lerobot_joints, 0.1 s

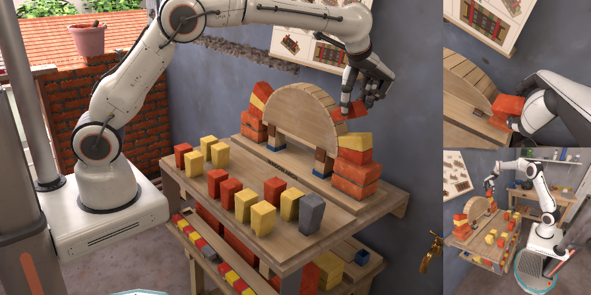R joints 27 32 67 6 61 -48, 753 -243 319, -3 8 -100, 100 -4 -4, 50, tips 22 31 176, 34 102 178, 10 102 178, -14 61 80, -31 59 73. Torso joints 538. Base. Camera -155 -823 709, 52 72 -46, 81 -58 -1
{"j1.pos": 26.6, "j2.pos": 32.4, "j3.pos": 66.5, "j4.pos": 5.8, "j5.pos": 60.9, "j6.pos": -48.2, "grip.pos": 36, "thumb_x.pos": 21.5, "thumb_y.pos": 30.9, "thumb_z.pos": 176.4, "index_x.pos": 34.0, "index_y.pos": 101.9, "index_z.pos": 177.9, "middle_x.pos": 9.5, "middle_y.pos": 101.8, "middle_z.pos": 178.0, "ring_x.pos": -14.4, "ring_y.pos": 60.9, "ring_z.pos": 79.6, "little_x.pos": -31.3, "little_y.pos": 59.2, "little_z.pos": 72.5, "t1.pos": 538.3, "forward.pos": 0.0, "left.pos": 0.0, "turn_left.pos": 0.0}

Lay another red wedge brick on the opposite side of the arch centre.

{"j1.pos": 28.7, "j2.pos": 38.7, "j3.pos": 61.7, "j4.pos": 13.0, "j5.pos": 61.8, "j6.pos": -53.5, "grip.pos": 26, "thumb_x.pos": 23.8, "thumb_y.pos": 63.9, "thumb_z.pos": 167.4, "index_x.pos": 32.1, "index_y.pos": 85.0, "index_z.pos": 173.9, "middle_x.pos": 8.7, "middle_y.pos": 85.6, "middle_z.pos": 172.9, "ring_x.pos": -14.8, "ring_y.pos": 61.0, "ring_z.pos": 79.5, "little_x.pos": -30.7, "little_y.pos": 59.2, "little_z.pos": 72.5, "t1.pos": 538.5, "forward.pos": -0.1, "left.pos": 0.0, "turn_left.pos": 0.0}
